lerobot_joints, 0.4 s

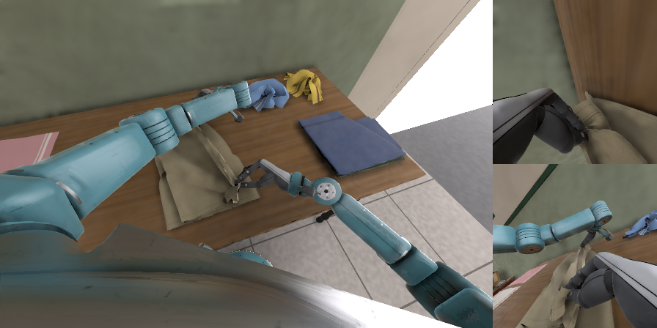R joints 33 28 -57 107 92 -31 17, 347 87 869, -52 80 -30, 82 56 6, 0, tips 11 41 124, 22 50 126, 1 54 126. L joints 71 14 -67 52 -4 -111 34, 589 353 867, -48 74 -47, -84 -54 1, 0, tips 16 -29 124, 20 -42 123, 5 -41 122. Torso joints 254. Base. Head 15 58. Camera 156 18 1294, 51 14 -85, 26 -97 0
{"right_j1.pos": 33.2, "right_j2.pos": 28.0, "right_j3.pos": -57.4, "right_j4.pos": 107.1, "right_j5.pos": 92.3, "right_j6.pos": -31.5, "right_j7.pos": 17.3, "right_grip.pos": 0, "right_thumb_x.pos": 11.3, "right_thumb_y.pos": 41.2, "right_thumb_z.pos": 123.6, "right_index_x.pos": 21.8, "right_index_y.pos": 50.2, "right_index_z.pos": 125.6, "right_middle_x.pos": 0.7, "right_middle_y.pos": 53.6, "right_middle_z.pos": 125.9, "left_j1.pos": 71.0, "left_j2.pos": 14.5, "left_j3.pos": -67.4, "left_j4.pos": 52.1, "left_j5.pos": -3.9, "left_j6.pos": -111.4, "left_j7.pos": 33.8, "left_grip.pos": 0, "left_thumb_x.pos": 16.3, "left_thumb_y.pos": -28.6, "left_thumb_z.pos": 123.8, "left_index_x.pos": 20.5, "left_index_y.pos": -42.2, "left_index_z.pos": 122.6, "left_middle_x.pos": 4.9, "left_middle_y.pos": -40.8, "left_middle_z.pos": 121.9, "t1.pos": 254.2, "forward.pos": 0.0, "left.pos": 0.0, "turn_left.pos": 0.0, "pan.pos": 15.0, "tilt.pos": 58.1}

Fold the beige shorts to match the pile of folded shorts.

{"right_j1.pos": 32.2, "right_j2.pos": 28.2, "right_j3.pos": -57.2, "right_j4.pos": 105.2, "right_j5.pos": 97.4, "right_j6.pos": -31.5, "right_j7.pos": 13.0, "right_grip.pos": 0, "right_thumb_x.pos": 20.3, "right_thumb_y.pos": 78.2, "right_thumb_z.pos": 103.6, "right_index_x.pos": 17.6, "right_index_y.pos": 23.5, "right_index_z.pos": 111.0, "right_middle_x.pos": 4.7, "right_middle_y.pos": 38.6, "right_middle_z.pos": 117.9, "left_j1.pos": 71.6, "left_j2.pos": 10.9, "left_j3.pos": -69.2, "left_j4.pos": 44.7, "left_j5.pos": -5.3, "left_j6.pos": -109.6, "left_j7.pos": 33.5, "left_grip.pos": 0, "left_thumb_x.pos": 20.2, "left_thumb_y.pos": -66.5, "left_thumb_z.pos": 106.7, "left_index_x.pos": 17.1, "left_index_y.pos": -22.6, "left_index_z.pos": 110.3, "left_middle_x.pos": 5.1, "left_middle_y.pos": -34.0, "left_middle_z.pos": 117.5, "t1.pos": 254.4, "forward.pos": 0.1, "left.pos": -0.1, "turn_left.pos": 0.0, "pan.pos": 15.0, "tilt.pos": 58.0}
